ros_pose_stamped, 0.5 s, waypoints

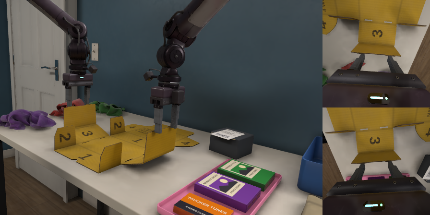R 381 -141 132, 0 0 -100, 100 1 0, 68. L 379 311 133, 0 0 -100, -100 0 0, 68. Base. Camera -201 -568 330, 78 60 -19, 62 -78 6
right_pose: {position: {x: 0.3813, y: -0.1413, z: 0.1323}, orientation: {x: 0.705, y: 0.709, z: 0.000, w: 0.002}}
right_gripper: {position: 0.0684}
left_pose: {position: {x: 0.3785, y: 0.3110, z: 0.1333}, orientation: {x: -0.708, y: 0.706, z: 0.000, w: 0.003}}
left_gripper: {position: 0.0684}
base: {forward: 0.0000, left: 0.0000, turn_left: 0.000}

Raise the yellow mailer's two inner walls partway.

right_pose: {position: {x: 0.3809, y: -0.0581, z: 0.1567}, orientation: {x: 0.705, y: 0.709, z: 0.000, w: 0.001}}
left_pose: {position: {x: 0.3800, y: 0.2288, z: 0.1568}, orientation: {x: -0.709, y: 0.705, z: -0.001, w: 0.002}}
left_gripper: {position: 0.0683}
